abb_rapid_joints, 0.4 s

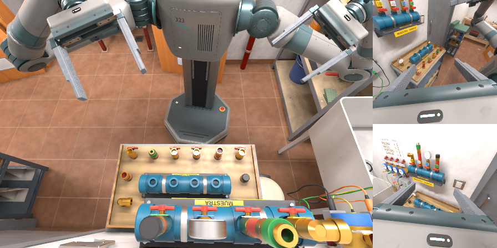R joints 92 42 -38 132 -108 86 57, 547 -103 487, 75 56 -35, 56 -82 -12, 128. L joints 14 68 59 142 -50 88 30, 310 316 371, 53 -70 -48, -68 -69 25, 128. Torso joints 693. Base. Camera 761 115 796, -41 -12 -90, -19 98 -4
T_ROB_R: MoveAbsJ [92.2,41.6,-37.7,132.3,-107.6,85.8,57.1], vmax, fine, tool0;
T_ROB_R: g_MoveTo 128.0;
T_ROB_L: MoveAbsJ [13.8,67.7,58.6,142.3,-50.4,87.8,29.7], vmax, fine, tool0;
T_ROB_L: g_MoveTo 128.0;
Set_torso [692.5];
Set_base [0.0,0.0,0.0];

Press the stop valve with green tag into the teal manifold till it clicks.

T_ROB_R: MoveAbsJ [91.8,41.1,-38.3,131.5,-108.3,85.6,56.7], vmax, fine, tool0;
T_ROB_L: MoveAbsJ [13.4,67.4,57.6,141.8,-51.2,87.8,28.8], vmax, fine, tool0;
Set_base [-55.9,-51.1,7.9];
